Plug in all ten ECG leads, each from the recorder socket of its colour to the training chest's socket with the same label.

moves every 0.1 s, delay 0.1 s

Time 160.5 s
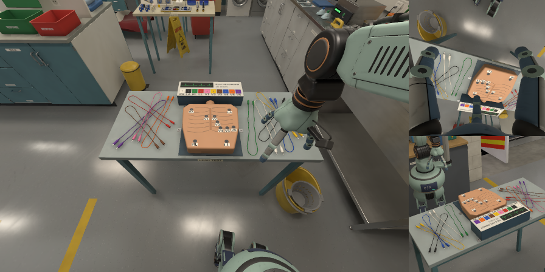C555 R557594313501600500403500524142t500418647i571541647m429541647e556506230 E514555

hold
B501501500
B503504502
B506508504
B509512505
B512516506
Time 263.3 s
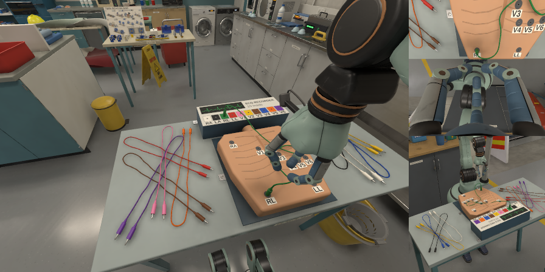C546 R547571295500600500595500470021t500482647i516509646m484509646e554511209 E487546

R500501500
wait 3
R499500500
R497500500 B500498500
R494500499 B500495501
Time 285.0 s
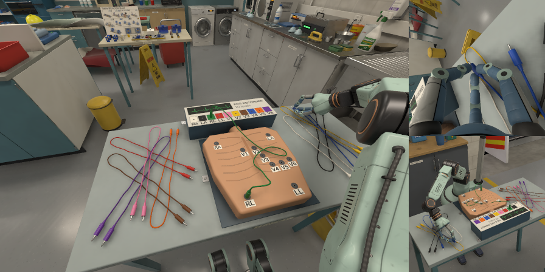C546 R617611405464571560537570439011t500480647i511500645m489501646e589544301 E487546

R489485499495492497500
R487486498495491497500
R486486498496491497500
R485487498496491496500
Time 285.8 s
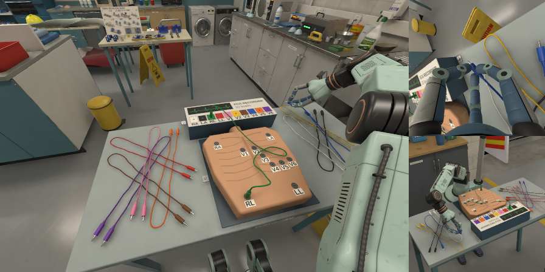C546 R606599403460582540558557442011t500480647i510501645m489501646e586546304 E487546

R483491498495491495500
R482492498495491494500
R482493497495491494500
R481493497495491494500
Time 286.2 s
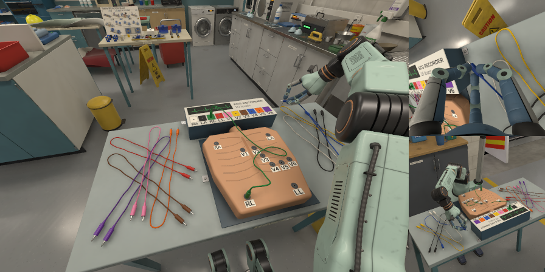C546 R599595401463588528570547446011t500480647i510501645m489501646e583548307 E487546

R482493498495491493500
R482493498495492492500
R481493497495492492500
R480493497496491492500
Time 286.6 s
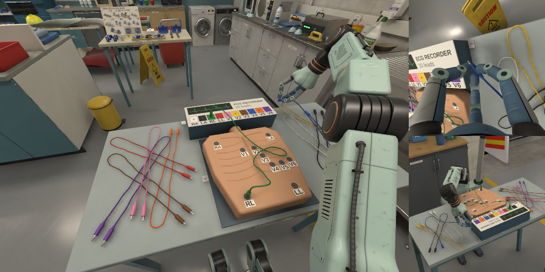C546 R591592400470594517581535453011t500480647i510501645m489501646e579550310 E487546

R481494497496491491500
R481495497495491490500
R480495497495491490500
R480495497496492490500
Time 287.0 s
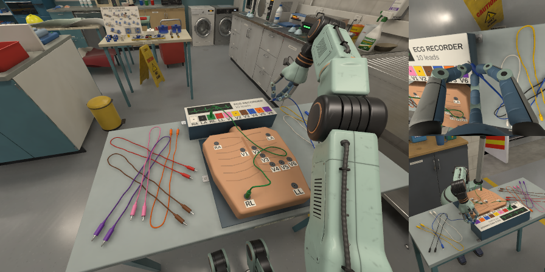C546 R583590399481598507591520463011t500480647i510501645m489501646e573553314 E487546

R480495497496492489500
R480495497496491488500
R480496497496491488500
R480495496497491487500
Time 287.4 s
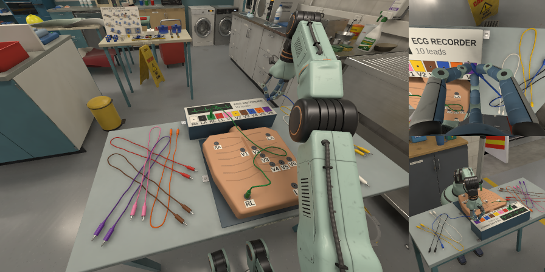C546 R575587397497600500597503474011t500480647i510501645m489501646e565557317 E487546

R480495496497491486500
R480495496497492486500
R480497497498492486500
R480497496498491486500
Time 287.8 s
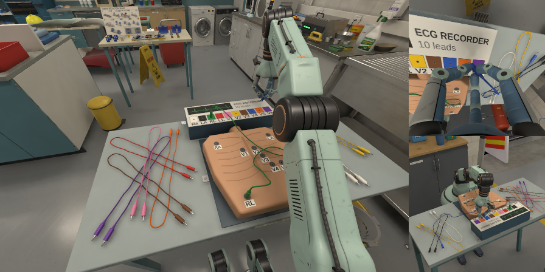C546 R567585395518598496598482487011t500480647i510501645m489501646e555555317 E487546

R480496496499491486500
R479497497499491485500
R479497496500492484500
R479497496501492484500
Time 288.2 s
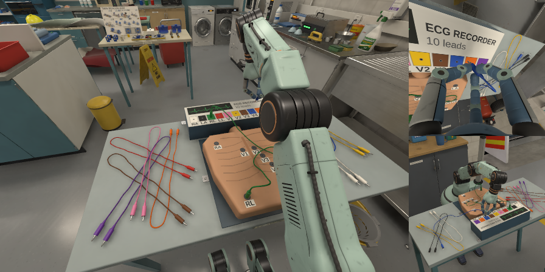C546 R559584394539592498592461500011t500480647i510501645m489501646e545548312 E487546

R480497495501491485500
R480498496501491485500
R481498496502492484500
R482498496502493486500
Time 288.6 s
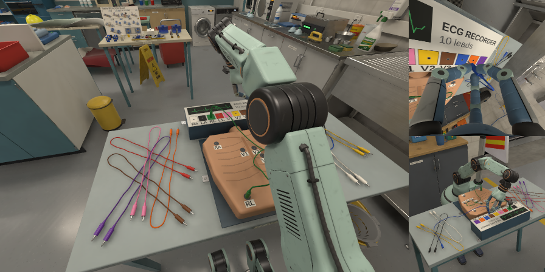C546 R550582392559581506580441511011t500480647i510501645m489501646e536543306 E487546

R484498496502494488500
R487499497501495491500
R489499498501497495500
R492499499
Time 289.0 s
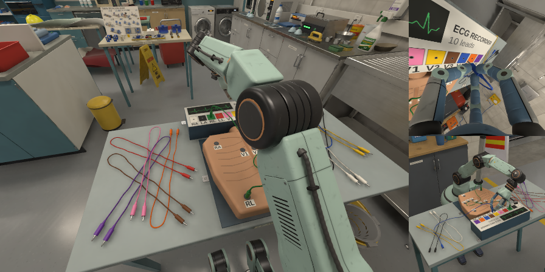C546 R544581391572568514566427516011t500480647i510501645m489501646e531540302 E487546

R494499499
hold
hold
hold
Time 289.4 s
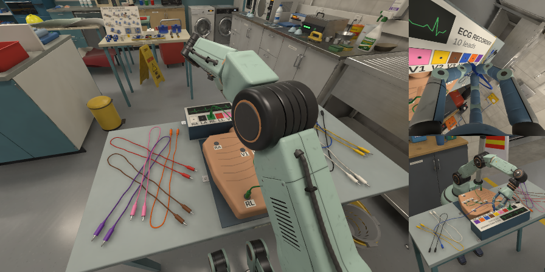C546 R541581391573567515565426516011t500480647i510501645m489501646e529540301 E487546

hold
hold
hold
hold
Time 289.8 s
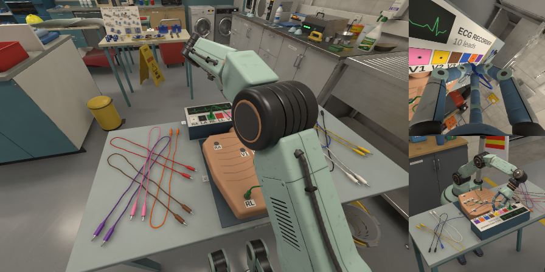C546 R541581391573567515565426516011t500480647i510501645m489501646e529540301 E487546

R503505499
R507510498500500501500
R512513496501500502500
R515514495501500503500
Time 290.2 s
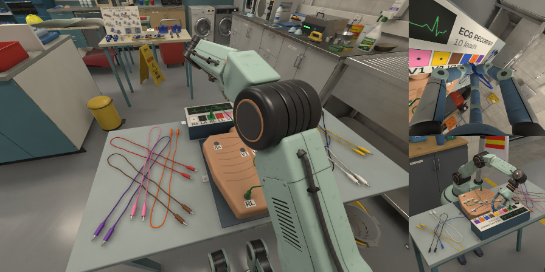C546 R543583390572567515566426516011t500480647i510501645m489501646e530539301 E487546

R514511495
R512507496
R509503497
R506501498
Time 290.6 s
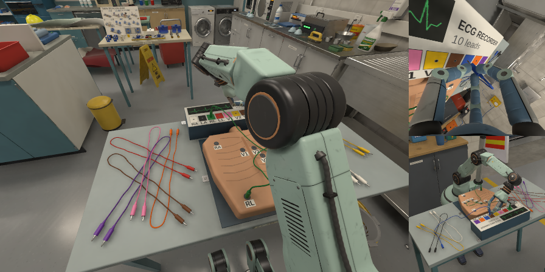C546 R548588388571569516567428515011t500480647i510501645m489501646e534535297 E487546

hold
hold
R500499500
hold
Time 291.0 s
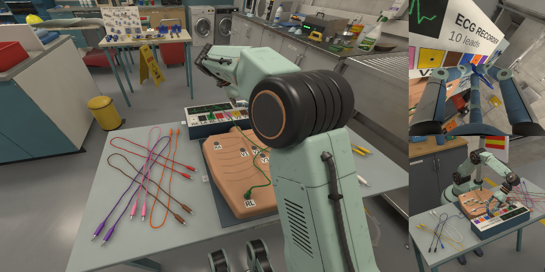C546 R550588388570569516567428515011t500480647i510501645m489501646e535534297 E487546

hold
hold
R501502500500500501500
R501503499
R502503499500500501500
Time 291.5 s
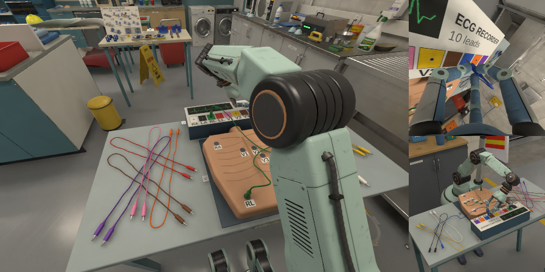C546 R550588388570570516568428515011t500480647i510501645m489501646e535534297 E487546

hold
R502503499
R503503499
R504502499
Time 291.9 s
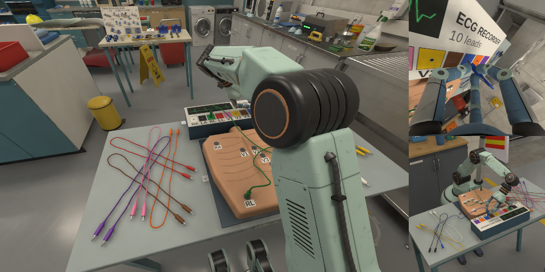C546 R551589387569570516568429515011t500480647i510501645m489501646e536533296 E487546

R503502499
R503503499
R502503499
R501503500
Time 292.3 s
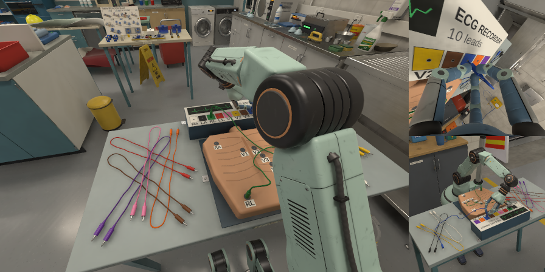C546 R553590387570570516568429515011t500480647i510501645m489501646e536533296 E487546

R500503500
R499504500
R499504500
R499505500
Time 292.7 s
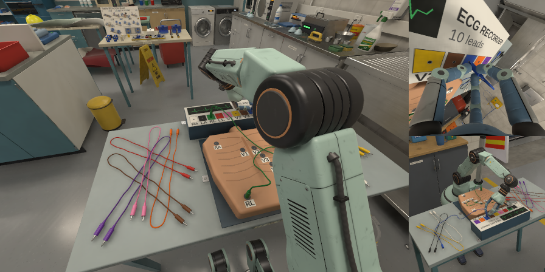C546 R552592387570570516568429515011t500480647i510501645m489502646e536533296 E487546

R499506500
hold
hold
hold
Ri492498496m509498496
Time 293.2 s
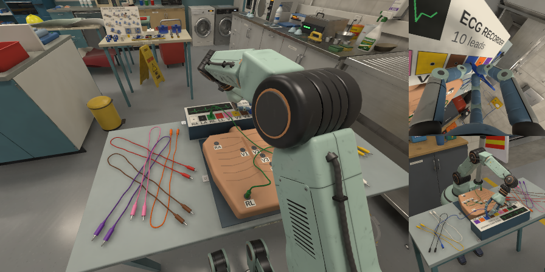C546 R552592387570570516568429515012t500480647i510502646m489503646e536533296 E487546

R501504500500500502500i500499500m501500500
R502502501499500506500t500498500i502501500m498501500
R503498501497500511500t500497500i505503501m494503501
R503496500496500515500t500501500i507506501m492505501
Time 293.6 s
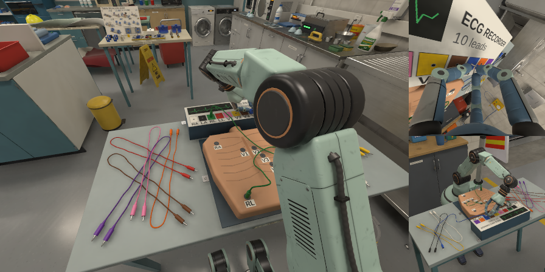C546 R552593387567573516571431515011t500480647i510502645m490503646e537532296 E487546

R504495500496500517500t500502500i506506501m495505500
R505495500496500518500
R504495500496500518500m499502500
R504495501496500518500i501502500
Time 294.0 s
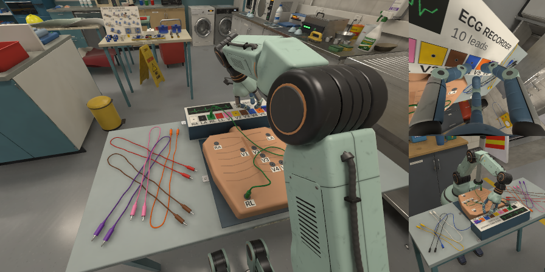C546 R553592387547587511585451519022t500480647i516508646m484509646e542531295 E487546

R504496501496500518500i500501500
R505497501496500519500
R504496501496500518500
R504496501496500516500
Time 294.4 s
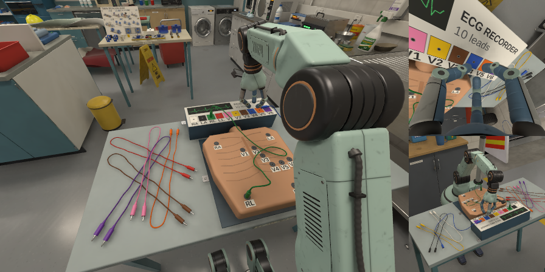C546 R554590387522597505595477521023t500480647i517510646m483509646e548532297 E487546

R503497500497500513500
R503498500498500509500
R501498500499500506500
R500500500499500503500
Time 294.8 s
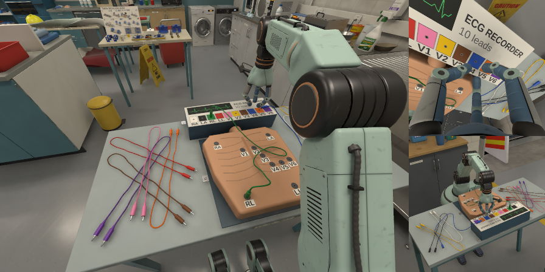C546 R555589387503600501597497522023t500480647i517510646m483509646e552534300 E487546

hold
hold
hold
R505494501500500501500t500503499i497498499m503499499
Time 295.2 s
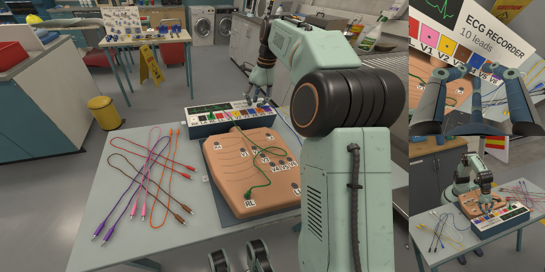C546 R555589387500600500597500522023t500480647i517510646m483509646e553534301 E487546

R511489501500500503500t500507497i491495496m509495496
R516489502502500507500t500503499i496498499m504498499
R519492503503499511500t500507497i491495496m509495496
R523494503504499514500t500497502i504503502m496503502
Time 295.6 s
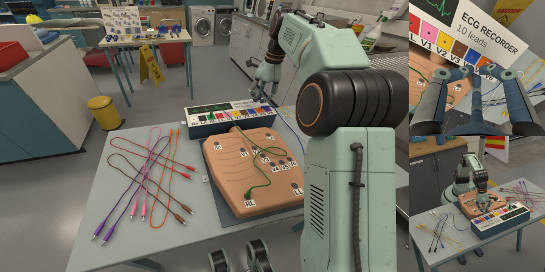C546 R560585388493600502597507523011t500485645i511506644m489506644e556535301 E487546

R526495504505500516500
R526495503505500516500
R526496503506500516500
R526498504507501516500
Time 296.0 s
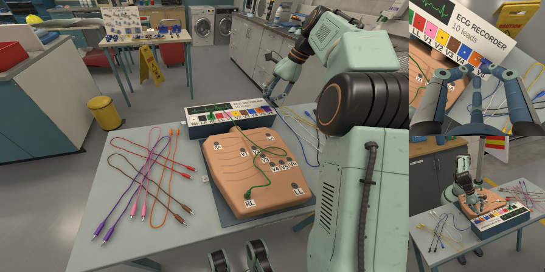C546 R570583389470595508593527525018t500483647i515509646m486509646e565536301 E487546

R527499504507502516500
R526499503507502516500
R526500503507502515500
R524500503507503514500
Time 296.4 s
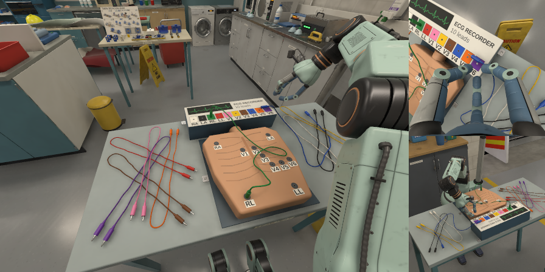C546 R581582391449584519585546526019t500482647i515509646m485509646e575538301 E487546

R520500503506503512500
R517500502505502509500
R514500502503501505500
R510500501
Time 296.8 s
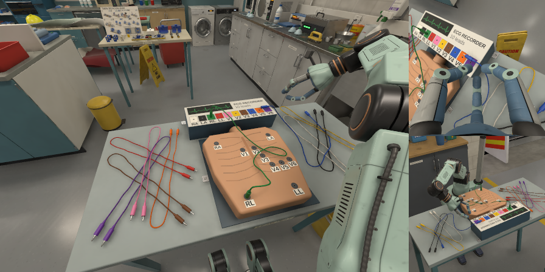C546 R589581392437573527577557528019t500482647i515509646m485509646e583541301 E487546

R506500501501500501500
hold
hold
hold
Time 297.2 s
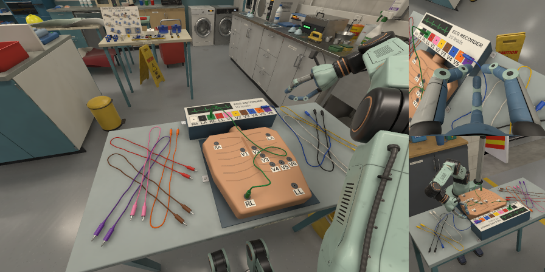C546 R591581393436571528577558529019t500482647i515509646m485509646e586543302 E487546

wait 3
R498500500 B500499500
R497500500 B500497500
R496500499 B500496500
R495501499 B500495500
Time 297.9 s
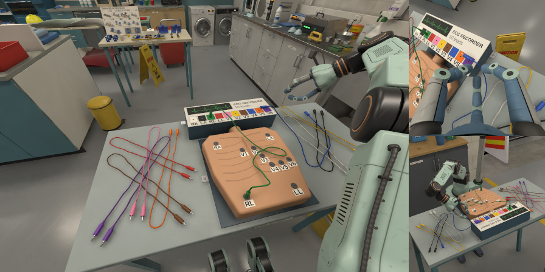C546 R590581393436571528577557529019t500482647i515509646m485509646e585542301 E487546

R493500499 B500494500
R492500498 B500492500
R491500498 B500491499
R490500498 B500490499
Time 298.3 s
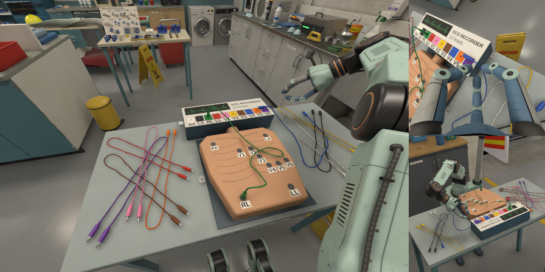C546 R587581392436571528577557529019t500482647i515509646m485509646e583540300 E487546

R489500498 B500489500
R488500497 B500487500
R487500497 B500486500
R486500497 B500486500
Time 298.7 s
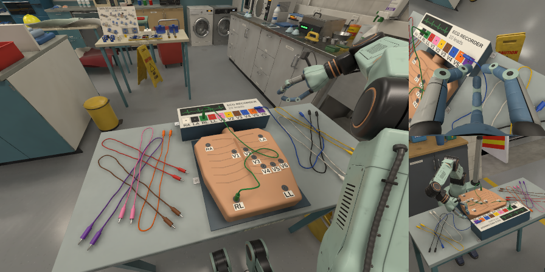C546 R582581391436571528577558528019t500482647i515509646m485509646e579537298 E487546

R485500497 B500486500
R485500497 B500485499
R485500496 B500484499
R484500496 B500484499
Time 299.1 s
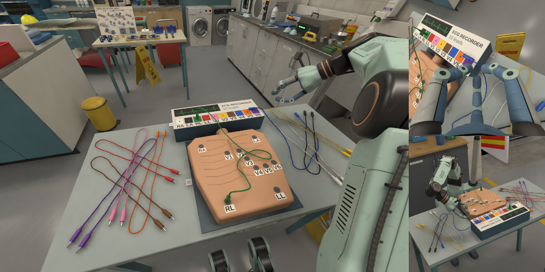C546 R575581390436571528577558529019t500482647i515509646m485509646e575533296 E487546

R483500496 B499483500
R483499496 B499483500
R484500496 B500483500
R483500497 B500483499
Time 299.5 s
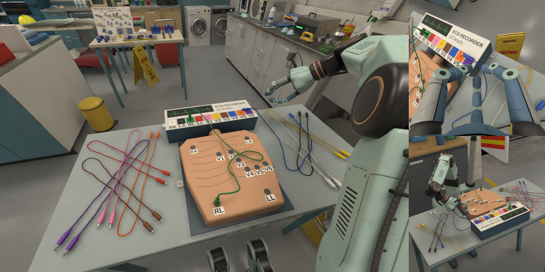C546 R568581388436571528577557529019t500482647i515509646m485509646e570529293 E487546

R483500497 B500484499
R484499496 B500484500
R484500496 B500484500
R485500497 B500484499
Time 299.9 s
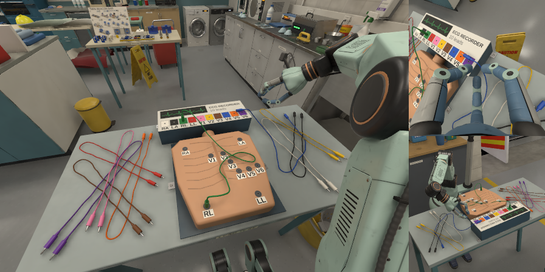C546 R561581386436571528577557529019t500482647i515509646m485509646e567526290 E487546

R485500497 B500485499
R486500497 B500486500
R486500497 B500486500
R487500497499499500500 B500487500
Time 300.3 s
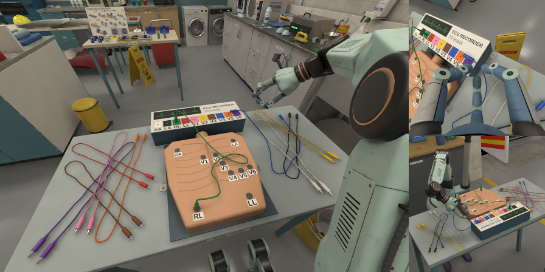C546 R555581385436571528577557529019t500482647i515509646m485509646e563524287 E487546

R488500497 B500488500
R489500498500500500500 B500489500
R491500498 B500491499
R492500498 B500492499
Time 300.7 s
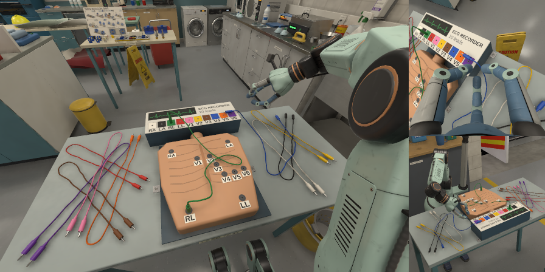C546 R549581384436572528577558529019t500482647i515509646m485509646e561523286 E487546

R493500498 B500493500
R493500499 B500494500
R495500499 B500495500
R496499499 B500496500
